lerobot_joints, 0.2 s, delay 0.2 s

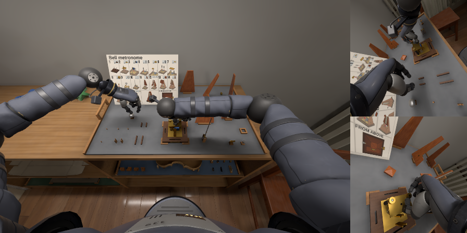R joints 78 12 -95 97 47 -105 124, 521 -25 902, 0 0 -100, 76 -65 0, 9, tips 18 30 106, 18 64 107, 7 44 73, -10 40 64, -22 39 58. L joints 74 56 -75 96 105 -63 -41, 533 204 966, 0 0 -100, -26 96 0, 7, tips 15 -31 124, 15 -63 125, 6 -44 74, -10 -40 66, -21 -39 60. Torso joints 704. Base. Head 0 50. Camera 127 1 1411, 64 0 -77, 0 -100 0
{"right_j1.pos": 78.2, "right_j2.pos": 12.1, "right_j3.pos": -95.4, "right_j4.pos": 96.8, "right_j5.pos": 47.1, "right_j6.pos": -105.4, "right_j7.pos": 123.7, "right_grip.pos": 9, "right_thumb_x.pos": 17.7, "right_thumb_y.pos": 30.1, "right_thumb_z.pos": 105.9, "right_index_x.pos": 18.0, "right_index_y.pos": 64.3, "right_index_z.pos": 107.3, "right_middle_x.pos": 6.6, "right_middle_y.pos": 43.7, "right_middle_z.pos": 73.2, "right_ring_x.pos": -9.9, "right_ring_y.pos": 40.2, "right_ring_z.pos": 64.3, "right_little_x.pos": -21.6, "right_little_y.pos": 39.4, "right_little_z.pos": 58.2, "left_j1.pos": 73.9, "left_j2.pos": 55.6, "left_j3.pos": -75.3, "left_j4.pos": 95.7, "left_j5.pos": 104.6, "left_j6.pos": -62.8, "left_j7.pos": -41.3, "left_grip.pos": 7, "left_thumb_x.pos": 14.9, "left_thumb_y.pos": -31.2, "left_thumb_z.pos": 124.5, "left_index_x.pos": 15.2, "left_index_y.pos": -62.7, "left_index_z.pos": 125.5, "left_middle_x.pos": 5.9, "left_middle_y.pos": -43.5, "left_middle_z.pos": 74.1, "left_ring_x.pos": -9.8, "left_ring_y.pos": -40.1, "left_ring_z.pos": 65.7, "left_little_x.pos": -21.3, "left_little_y.pos": -38.9, "left_little_z.pos": 59.7, "t1.pos": 703.8, "forward.pos": 0.0, "left.pos": 0.0, "turn_left.pos": 0.0, "pan.pos": 0.1, "tilt.pos": 50.0}

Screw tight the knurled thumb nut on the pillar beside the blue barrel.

{"right_j1.pos": 83.6, "right_j2.pos": 26.0, "right_j3.pos": -102.2, "right_j4.pos": 108.7, "right_j5.pos": 41.8, "right_j6.pos": -73.0, "right_j7.pos": 87.8, "right_grip.pos": 9, "right_thumb_x.pos": 17.6, "right_thumb_y.pos": 29.4, "right_thumb_z.pos": 105.8, "right_index_x.pos": 18.0, "right_index_y.pos": 64.3, "right_index_z.pos": 107.3, "right_middle_x.pos": 6.6, "right_middle_y.pos": 43.9, "right_middle_z.pos": 73.7, "right_ring_x.pos": -9.9, "right_ring_y.pos": 40.0, "right_ring_z.pos": 66.0, "right_little_x.pos": -21.3, "right_little_y.pos": 39.2, "right_little_z.pos": 58.9, "left_j1.pos": 74.0, "left_j2.pos": 55.6, "left_j3.pos": -75.3, "left_j4.pos": 95.7, "left_j5.pos": 104.5, "left_j6.pos": -62.8, "left_j7.pos": -41.3, "left_grip.pos": 7, "left_thumb_x.pos": 15.0, "left_thumb_y.pos": -31.5, "left_thumb_z.pos": 124.5, "left_index_x.pos": 15.7, "left_index_y.pos": -63.3, "left_index_z.pos": 125.6, "left_middle_x.pos": 5.7, "left_middle_y.pos": -43.7, "left_middle_z.pos": 74.2, "left_ring_x.pos": -9.8, "left_ring_y.pos": -40.0, "left_ring_z.pos": 65.7, "left_little_x.pos": -20.9, "left_little_y.pos": -39.5, "left_little_z.pos": 58.9, "t1.pos": 703.6, "forward.pos": 0.0, "left.pos": 0.0, "turn_left.pos": 0.0, "pan.pos": 0.2, "tilt.pos": 50.0}
